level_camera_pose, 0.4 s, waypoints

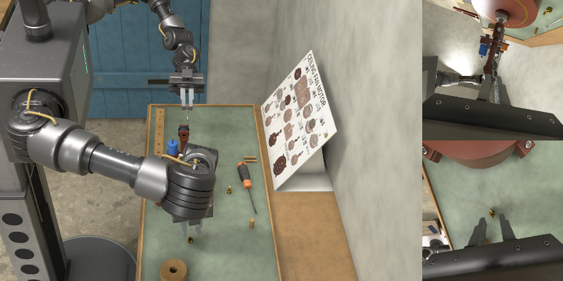R -13 1229 932, 0 100 0, 97 0 22, 29. L -36 1036 1252, 5 15 -99, 100 4 6, 11. Base. Camera 1294, 2 69 73, 100 -4 0
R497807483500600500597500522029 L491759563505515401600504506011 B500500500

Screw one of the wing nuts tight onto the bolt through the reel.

L489758554505500400600500505000
